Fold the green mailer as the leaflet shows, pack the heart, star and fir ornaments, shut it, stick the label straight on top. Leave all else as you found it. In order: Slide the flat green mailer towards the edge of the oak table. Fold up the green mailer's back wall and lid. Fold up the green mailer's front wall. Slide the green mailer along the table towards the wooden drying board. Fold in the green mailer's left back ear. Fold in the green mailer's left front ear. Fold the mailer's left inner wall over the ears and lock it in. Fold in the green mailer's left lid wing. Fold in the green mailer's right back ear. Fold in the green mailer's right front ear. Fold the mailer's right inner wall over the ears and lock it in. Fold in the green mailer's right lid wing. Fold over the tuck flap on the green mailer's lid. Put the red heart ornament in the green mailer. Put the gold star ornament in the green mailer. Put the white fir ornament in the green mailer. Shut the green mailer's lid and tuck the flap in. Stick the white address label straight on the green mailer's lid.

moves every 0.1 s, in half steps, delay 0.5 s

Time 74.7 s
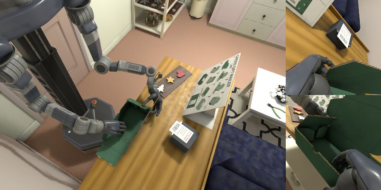C558 R468730344517594530599484494059t515510625i521583625m504584625r488584621l472587609e365696361 L517714361453517413422446532071t516510623i521407626m503441624r487422622l472411609e443690428

Li500510501m499501499
Li499514499
Li499514499
Rr499484500 Li499513498m500501498
Lm500502498
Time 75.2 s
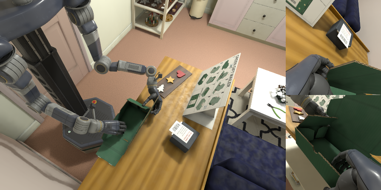C558 R468730344517594530599484494058t515511624i521583625m504584625r487584621l472587609e365696361 L517713361453517413422446531064t516509623i522421627m505439627r487424621l472411609e443690428

Lm500502497
Lm501503498
Lm501503499
Rt501499500r500484501 L496500497499500498500m501503501
Rt501499501 L495496498497500490500
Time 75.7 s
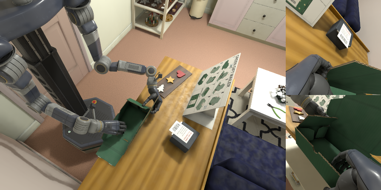C558 R468730344517594530599484494058t515511624i521583625m504584625r487584621l472587609e365696361 L517714361453517413422446531054t516509623i521440626m504440625r487424621l472411609e443690428

L491494500493502483500
Rr499485500 L486492503488502479500
L484490504487502477500
L484490504489502476500
Rt499501500 L486492503490502478500
L491496500493502488500
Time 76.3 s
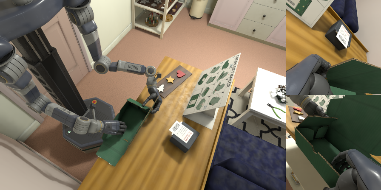C558 R468730343517594530599484494059t516509625i521583625m504584625r488583622l472587609e365696361 L517713361454518413419451533051t517508624i521443626m505440626r487424621l472411609e443691428

Rt499502499r499486499 L495498498
hold
Rr498486499
L495502498
L487514493503496496500
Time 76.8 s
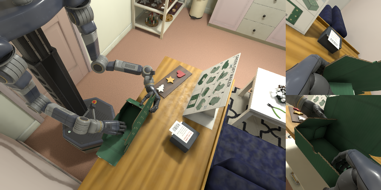C558 R468730343517594530598484494059t515509625i521583625m504584625r488583622l472587609e365696361 L514711363455517412413471539049t518506624i521443626m505440626r487424621l472411609e438693431

L479526491507492492500
L480532493515488487500
Rr499487500 L489530497523486480500
L496524500527486478500m498499499
Rt501499500 L500518504527484478500m497499499
Rt501499501 L505512509527480483500m497499498
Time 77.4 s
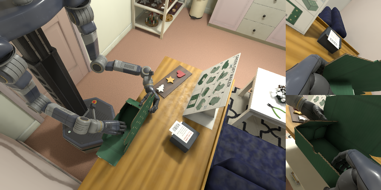C558 R468730344517594530599484494058t515511624i521583625m504584625r487583621l472587609e365696361 L513712362457519412411472537049t519506624i521443626m505441626r487424621l472411609e436693432

Rr498487501 L508506509526474485500m498501498
L508502509523470492500m500502499
L509502509520468495500m502504500
Rt500501500 L512502509520466498500
L509500509518466499500
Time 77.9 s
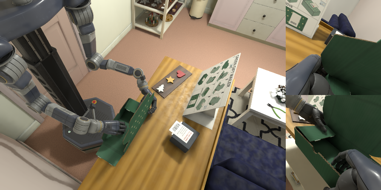C558 R468730344517594530599484494058t515510624i521583625m504584625r488584621l472587609e365696361 L512719362475544414403482519051t519507624i521443626m503439625r487424621l472411609e428695439

L507500508518466499500m501500500
L507502508519466501500m501498501
L502502508518464504500m501498501
L499504510517464506500m500499500
Rr499486501 L498506508513472507500
